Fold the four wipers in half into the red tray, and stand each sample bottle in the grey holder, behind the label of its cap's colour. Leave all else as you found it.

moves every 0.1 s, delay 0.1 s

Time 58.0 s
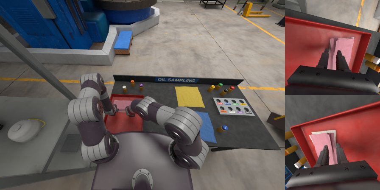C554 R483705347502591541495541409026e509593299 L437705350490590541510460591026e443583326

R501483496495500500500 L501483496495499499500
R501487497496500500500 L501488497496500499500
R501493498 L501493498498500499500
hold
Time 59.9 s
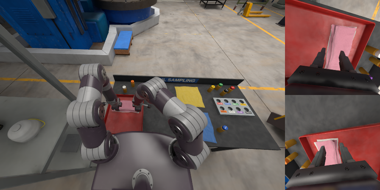C554 R502693349501599517495517402046e517575311 L454693351499599517505483598045e455569324

R537496502491500500500 L538496502491500498500
R532497501493500500500 L534497502493500498500
R526498500496500500500 L528497501495500500500
R522499500497500500500 L524497500496500500500
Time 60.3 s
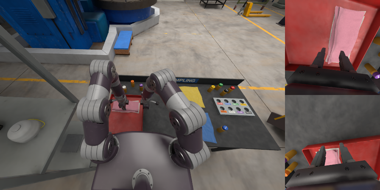C554 R513692349500600508495508400046e525572317 L466692351500600508505492600045e464568327

R524499500497500500500 L525499499497500500500
R531499500497500499500 L531500499497500500500
R538499501497500499500 L537499500498500500500
R540499501 L539499500498500500500
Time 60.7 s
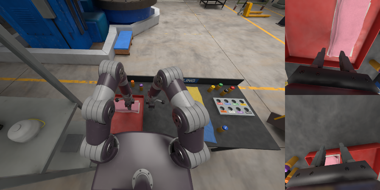C554 R526692350500600503495503400046e534571321 L479692352500600503505497600045e474569327

R539499500498500500500 L539500500498500500500
R538499499 L538500499498500499500
R537499499499500499500 L537499499
R535499500499500499500 L534499499499500500500
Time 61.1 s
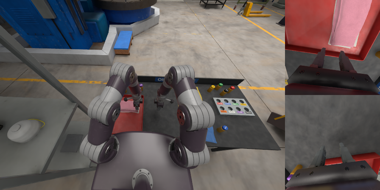C554 R544692350500600500495500400046e545570323 L497692352500600501505499600045e484571325

R531499500 L530499499
R525499499 L524500499
R516499499 L516500499
R507499499 L507499498
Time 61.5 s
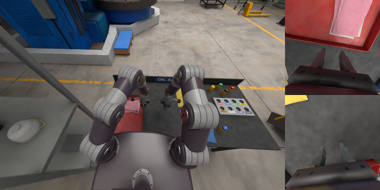C554 R553692350500600500495500400046e552570323 L506692352499600500505500600045e490574324

hold
hold
Le501499507
hold
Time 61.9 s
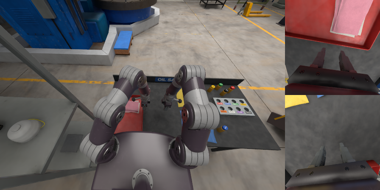C554 R554692350500600500495500400046e553570323 L506692352500600500505500600045e491573323

hold
R498499500 L498500500
hold
R498499499
hold
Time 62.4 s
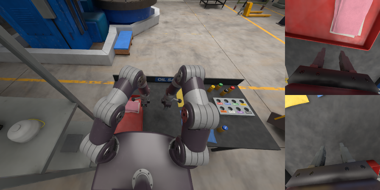C554 R553692350500600500495500400046e552570323 L506692352500600500505500600045e491574324

hold
hold
B499496500
B497488500
B494478500
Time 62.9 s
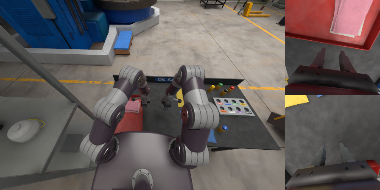C554 R554692350501600500495500400046e554570322 L506693352500600500505500600045e493574323

B491469500
B489460501
B487453501
L501499499 B485447501
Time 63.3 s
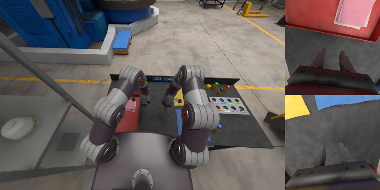C554 R554692350500600500495500400046e556570322 L506692352500600500505500600045e494573323

B483442500
B482438500
B482435501
R501499499 B482434501
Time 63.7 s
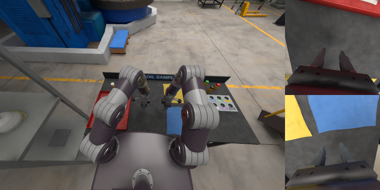C554 R554692350500600500495500400046e553570323 L506692352500600500505500600045e491573324

B481434500
B482436500
B483439501
B484443501
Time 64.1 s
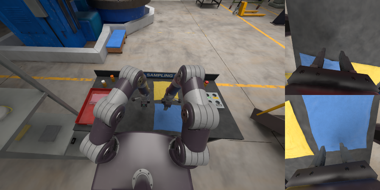C554 R553692350500600500495500400046e552570323 L506692353499600500505500600045e490574324

B485448500
B487455500
B490463501
B492472501
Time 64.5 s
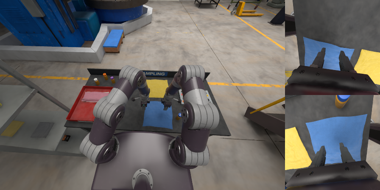C554 R553692350500600500495500400046e553570323 L505692353499600500505500600045e491574324

B495481500
B497491500
hold
hold
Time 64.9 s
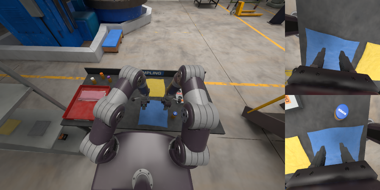C554 R552692350500600500495500400046e551570323 L505692353499600500505500600045e489574324

hold
hold
R501500498 L501500499
R501504497500501500500 L501504499500501500500
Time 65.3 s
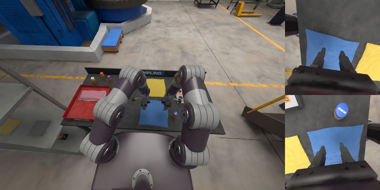C554 R553692350500600500495500400046e552570323 L506693352500600500505500600045e491574324

R501509496500502500500 L501509499500502500500
R501516496500503500500 L502516500500503500500
R502521494500504500500 L502521500500504500500
R502522494500503500500 L502522500501504500500
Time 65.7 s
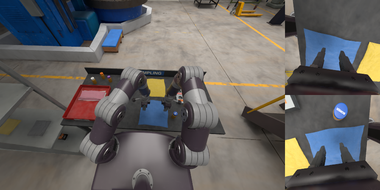C554 R554698349500600500491500400046e553576326 L507698353499600500508500600045e493579326

R502522495500503500500 L502522500501503499500
R502522495 L502521499500502499500
R501523496500502500500 L501521499500502500500
R500523497 L500522499
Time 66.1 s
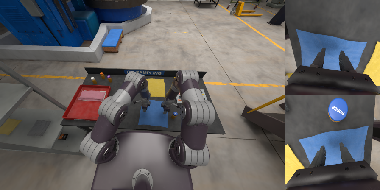C554 R555708347500600499487499401046e554585329 L508708353500600500513500599045e495588328

R499521499 L499521499
R499517500 L499516499
R499512499 L499511499
R500506499 L500505499
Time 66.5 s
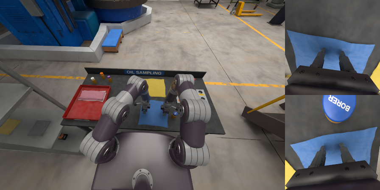C554 R555717347500600499487499401046e554592331 L508716353499600500513500599045e495595329

R500501499 L500501499
hold
hold
hold
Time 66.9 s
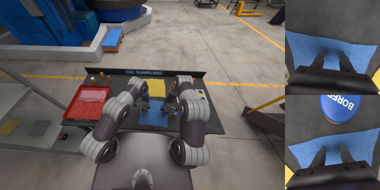C554 R555718346500600499487499401046e554593331 L508717353500600500513500599045e496596330

R499500499 L499500500
R499501499 L499501500
R499502499 L499502499
L500502499
R500501499 L500502499
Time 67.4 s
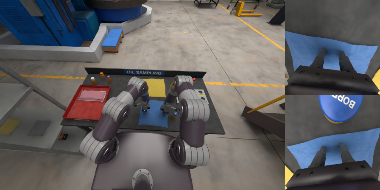C554 R555719346500600499487499401046e554593331 L508719353500600500513500599045e496597330

R500502499 L499502499
R499502499 L499502499
R499502499 L499502499
hold
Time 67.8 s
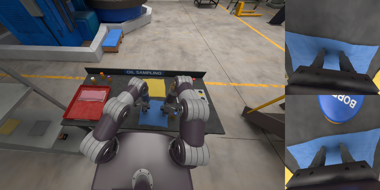C554 R555719347500600499487499401046e554594332 L508719354500600500513500599045e496597330

hold
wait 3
R499501499500500500491 L499502499500500500491
hold
R500502499500500500491
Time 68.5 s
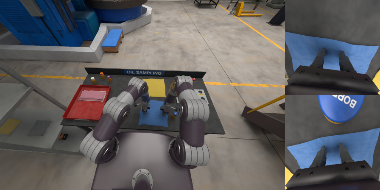C554 R555719347500600499487499401038e554594332 L508719354500600501513499599038e496597330

L499502499500500500491
R499501499500500500491
L499502498500500500491
R500501499500500500491
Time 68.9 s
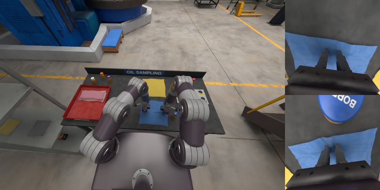C554 R555719347500600499487499401022e554594332 L508719354500600501513499599022e496597330

L499501499500500500491
R500502499500500500494
L499502499500500500494
R500501499500500500497
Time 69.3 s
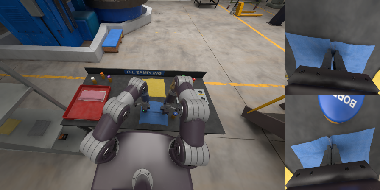C554 R555719347500600499487499401006e554594332 L508719354500600501513499599005e496597330

L499502499500500500497
R499502499
hold
R500501499500500500497
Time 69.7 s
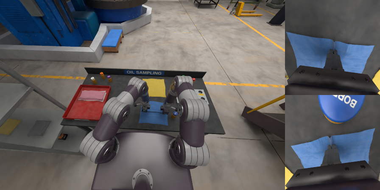C554 R555719347500600499486499401002e554594332 L508719354500600501513499599002e495597330

hold
R499502499
hold
hold
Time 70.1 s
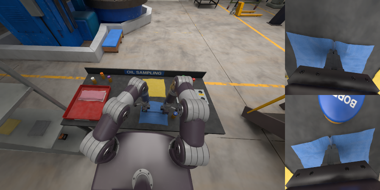C554 R555719347500600499486499401002e554594332 L508719354500600501513499599002e495597330

hold
R500495499 L499495498
R499488499 L499488498
R499479499 L499480499499500501500
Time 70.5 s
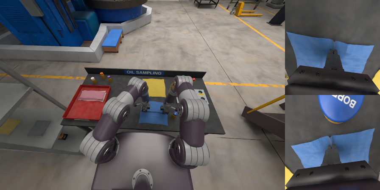C554 R555717346500600499486499401002e554592331 L508717353500600501513499599002e495595329

R499473499 L499474498
R498470499 L500471499
R498469500 L499470499
R497469501500499500500 L498469500
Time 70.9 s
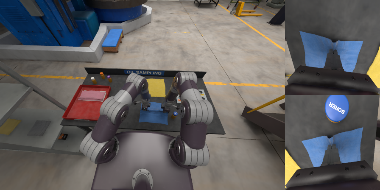C554 R555706347500600500486500401002e554580327 L508707353499600500513500599002e494584327

R496468502 L497468500499499500500
R495467503500499500500 L496467501
R494467503500498500500 L494467501500499500500
R492468504 L493469501500498500500
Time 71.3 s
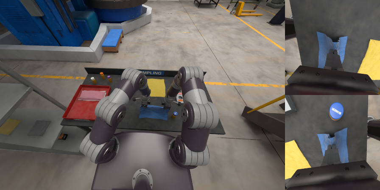C554 R553693348500600500488500401002e552569322 L507692354500600500512500599002e490573323

R491471504499498500500 L492471502500498500500
R490475505 L490475502
R488479506500499500500 L489479503500498500500
R484481506500498500500 L485481504
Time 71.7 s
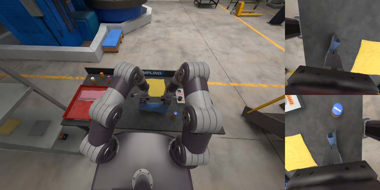C554 R549681350500600500490500400002e549561317 L503681355500600500510500599002e486564320

R479482507 L480482505500498500500
R474484507500499500500 L475484505
R471486508500498500500 L471486506500499501500
R469488508 L469488507500499501500
